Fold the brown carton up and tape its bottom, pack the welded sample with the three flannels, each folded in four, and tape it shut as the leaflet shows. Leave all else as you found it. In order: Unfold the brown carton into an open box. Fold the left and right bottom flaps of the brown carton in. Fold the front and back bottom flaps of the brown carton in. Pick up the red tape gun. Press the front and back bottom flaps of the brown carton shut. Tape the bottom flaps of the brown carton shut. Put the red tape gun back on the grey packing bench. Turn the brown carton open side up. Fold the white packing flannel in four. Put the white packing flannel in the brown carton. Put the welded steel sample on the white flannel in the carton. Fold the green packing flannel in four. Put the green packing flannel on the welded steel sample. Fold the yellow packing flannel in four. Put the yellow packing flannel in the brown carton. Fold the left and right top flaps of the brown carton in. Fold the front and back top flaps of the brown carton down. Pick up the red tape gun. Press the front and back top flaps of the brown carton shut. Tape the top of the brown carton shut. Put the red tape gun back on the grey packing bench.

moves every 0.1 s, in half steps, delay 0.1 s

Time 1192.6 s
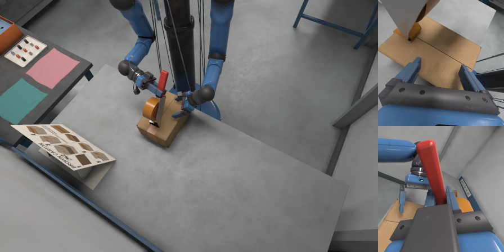C565 R456740403581513442462436433026e424754512 L465778404430570510514500599094e523760473

L499502476500526500500
L499514483501518498500
L500524493501510498500
L501522498
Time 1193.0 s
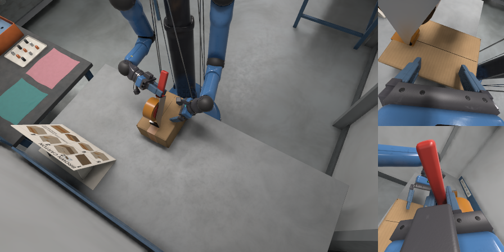C565 R456740403581513442463436433026e424754512 L465780399433570523532500595094e521758462

L501516498
L500516500
hold
hold
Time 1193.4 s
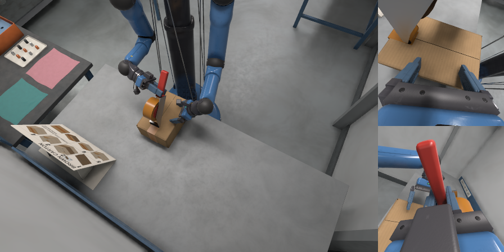C565 R456740403581513442463436433026e424754512 L465782399433570524534500594094e521757461

hold
L499516497 B499500500
L496516495 B498501500
L494516494 B496502500
L494516494 B495503500
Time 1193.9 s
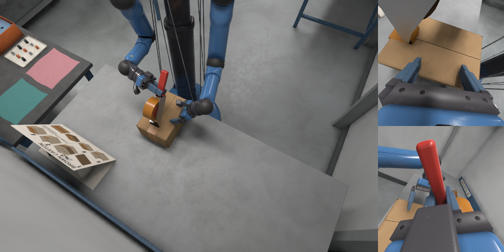C565 R456740403581513442463435433026e424754512 L465782399433570525534500594094e521757461

L494516491 B495503500
L493516489 B494504500
L491516485 B492504500
L491516485 B491505500
